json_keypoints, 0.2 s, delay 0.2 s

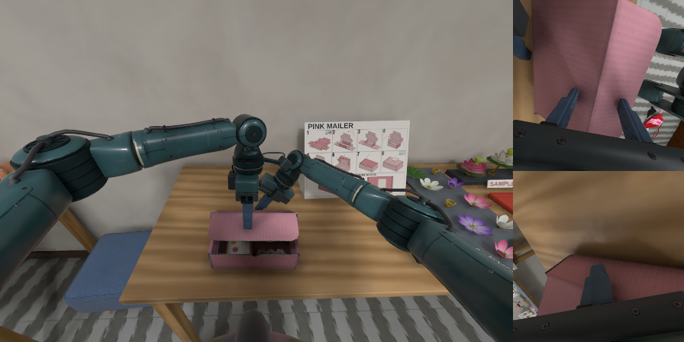R 566 -17 65, -13 57 -81, -2 -82 -57, 0. L 435 13 186, -23 2 -97, -97 4 23, 60. Base. Camera 116 -1 559, 80 -1 -60, -2 -100 0
{"right": {"points": [581.8, -85.4, 162.9, 566.3, -9.0, 71.0, 565.9, -25.5, 59.6]}, "left": {"points": [463.0, 11.2, 302.3, 396.1, 14.8, 195.0, 474.0, 11.5, 176.3]}, "base": [0.0, 0.0, 0.000]}

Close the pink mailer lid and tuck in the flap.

{"right": {"points": [581.9, -85.7, 162.8, 566.5, -9.4, 70.9, 566.0, -25.8, 59.5]}, "left": {"points": [448.8, 10.8, 298.3, 390.6, 13.2, 186.1, 469.6, 11.3, 173.6]}, "base": [0.1, 0.1, 0.000]}
